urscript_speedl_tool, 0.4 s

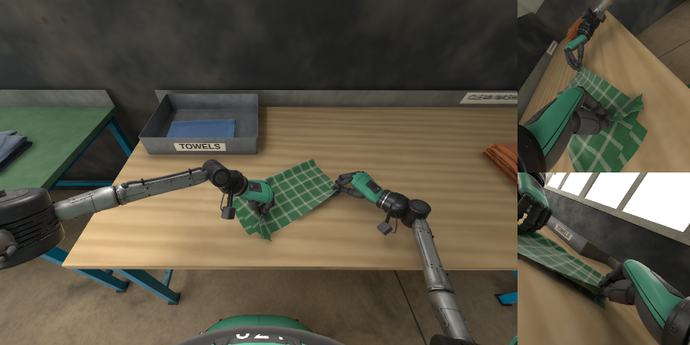R 267 546 419, -46 75 47, -45 -66 60, 0, tips 13 48 124, 23 51 126, 2 49 126, -13 47 121, -28 49 110. L 10 550 326, 4 100 1, -98 4 -17, 0, tips 14 -40 125, 21 -51 126, 5 -51 126, -13 -47 122, -28 -49 109. Base. Head 0 45. Camera 569, 0 74 67, 100 0 0

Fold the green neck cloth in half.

speedl(in_tool([0.000, 0.000, 0.000, 0.00, 0.00, 0.00]), a=5) # right
rq_move(254) # right
set_thumb([0.000, 0.000, 0.000]) # right
set_index([0.000, 0.000, 0.000]) # right
set_middle([0.000, 0.000, 0.000]) # right
set_ring([0.000, 0.000, 0.000]) # right
set_little([0.000, 0.000, 0.000]) # right
speedl(in_tool([-0.005, 0.000, -0.026, 0.03, -0.02, 0.00]), a=5) # left
rq_move(255) # left
set_thumb([0.000, 0.000, 0.000]) # left
set_index([0.000, 0.000, 0.000]) # left
set_middle([0.000, 0.000, 0.000]) # left
set_ring([0.000, 0.000, 0.000]) # left
set_little([0.000, 0.000, 0.000]) # left
set_base([0.000, 0.000, 0.000])
set_head([0.00, 0.00])
